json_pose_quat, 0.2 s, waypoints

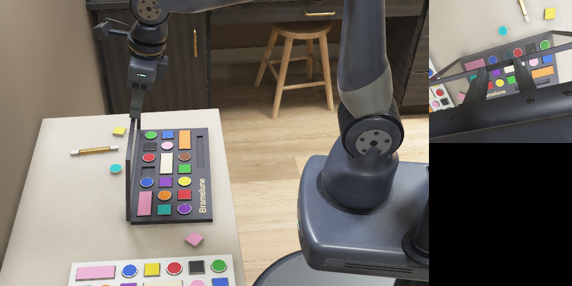R 515 23 188, 23 4 -97, 17 -99 0, 40. Base. Camera 252 829 781, 10 -76 -64, -99 -13 -1
{"arm": {"position": [0.515, 0.023, 0.188], "rotation": [0.009, -0.990, -0.082, -0.116], "gripper": 0.040}, "base": [0.000, 0.000, 0.000]}

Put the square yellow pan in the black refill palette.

{"arm": {"position": [0.502, 0.021, 0.186], "rotation": [0.008, -0.990, -0.083, -0.113], "gripper": 0.035}}
